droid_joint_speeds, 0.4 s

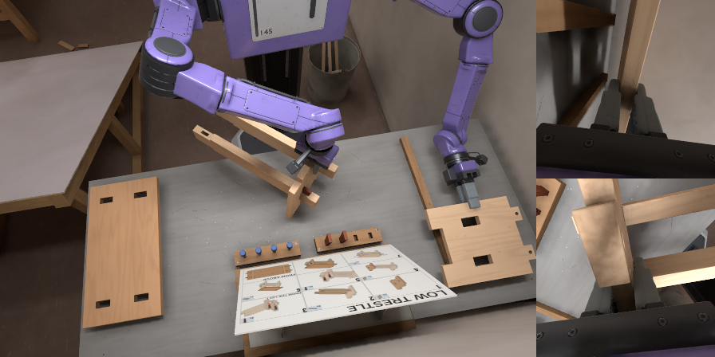R joints 110 14 62 95 -47 -82 -40, 463 -9 213, -3 -3 -100, -70 -71 4, 23. L joints 66 60 61 75 126 -52 90, 634 438 88, 99 -4 -15, 15 0 99, 18. Torso joints 766. Base. Camera 819 -171 1031, -39 4 -92, 20 98 -4

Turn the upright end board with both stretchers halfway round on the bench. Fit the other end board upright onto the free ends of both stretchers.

[0.08, 0.01, -0.14, -0.07, 0.15, 0.07, 0.43, 1.00, 0.00, 0.00, 0.00, 0.00, 0.00, 0.00, 0.00, 1.00, 0.000, 0.000, 0.000, 0.000]
